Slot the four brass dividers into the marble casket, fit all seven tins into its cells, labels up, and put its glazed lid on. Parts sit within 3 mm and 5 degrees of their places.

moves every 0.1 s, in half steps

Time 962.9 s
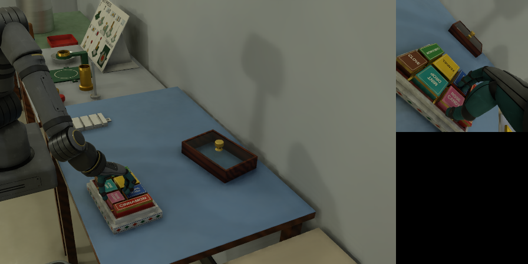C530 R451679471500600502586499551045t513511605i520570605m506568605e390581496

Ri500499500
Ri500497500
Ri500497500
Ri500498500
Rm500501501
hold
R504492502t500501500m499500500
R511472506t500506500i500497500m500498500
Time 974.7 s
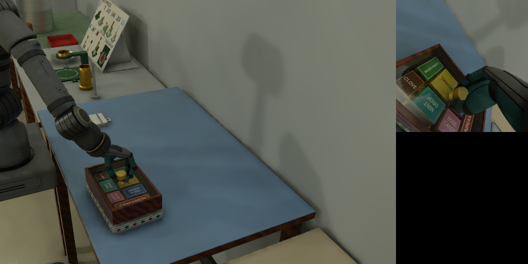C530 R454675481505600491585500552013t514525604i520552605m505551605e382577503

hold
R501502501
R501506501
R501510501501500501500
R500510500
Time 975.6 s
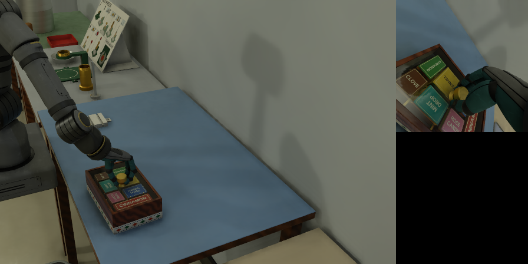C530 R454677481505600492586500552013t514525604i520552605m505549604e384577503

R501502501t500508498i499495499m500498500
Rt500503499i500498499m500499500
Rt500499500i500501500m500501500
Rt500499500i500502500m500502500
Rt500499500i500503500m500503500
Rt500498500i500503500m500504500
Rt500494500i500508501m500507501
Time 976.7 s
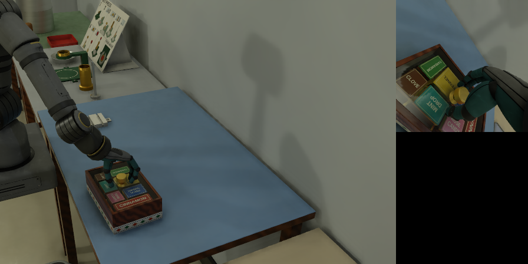C530 R453677481505600492585500552042t513512605i520569605m505564605e384578503

hold
R501496499t500499500i500505500m500503500
R500478500t500493500i500509499m500509500
R500452500t500490500m500510500
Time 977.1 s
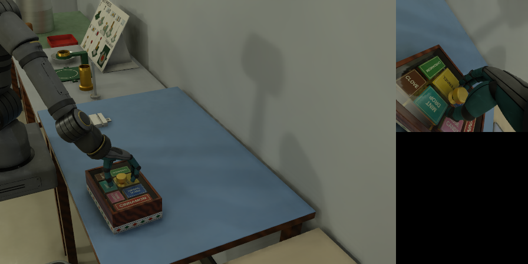C530 R453676481504600492585500552048t513511605i520575605m505568605e383577503

R497420503t500492500i500502500
R494396503i500498501
R488384508
R481384512m500501500
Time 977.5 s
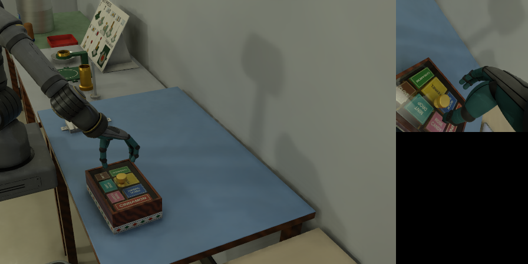C530 R452659482505600492585500552060t513503605i519577605m505575605e373575506

R478402515i501499500
R478426515
R484456512
R491478505
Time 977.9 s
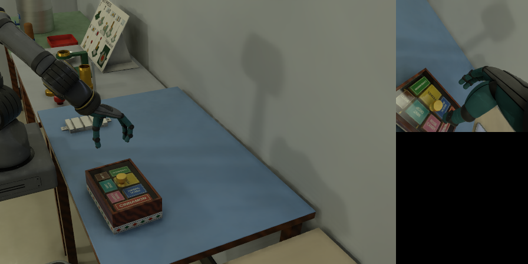C530 R449647484505600492586500552060t513503605i520576605m505576605e362575509

hold
hold
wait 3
R504500502
hold
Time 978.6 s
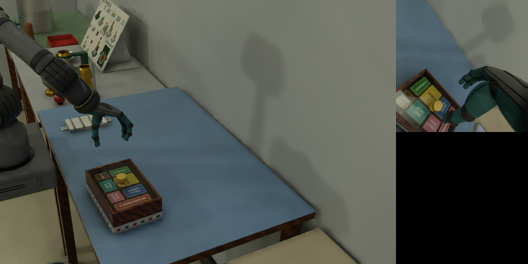C530 R448647484504600492585500552060t513503605i520576605m505576605e361575509

hold
hold
hold
hold
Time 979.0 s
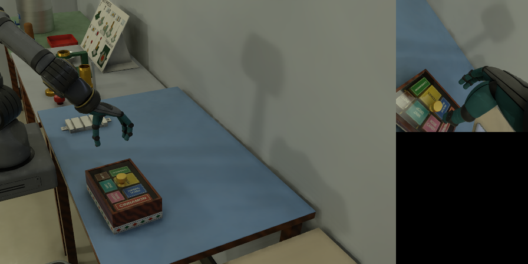C530 R449647485504600492585500552060t513503605i520576605m505576605e362575509

hold
hold
hold
hold
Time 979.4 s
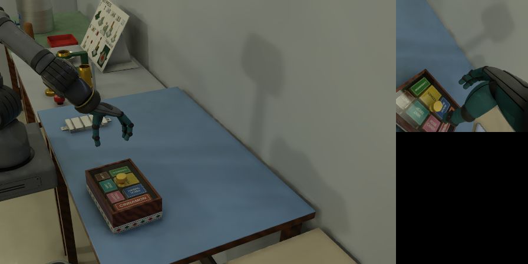C530 R449647485504600492585500552060t513503605i520576605m505576605e362575509

done
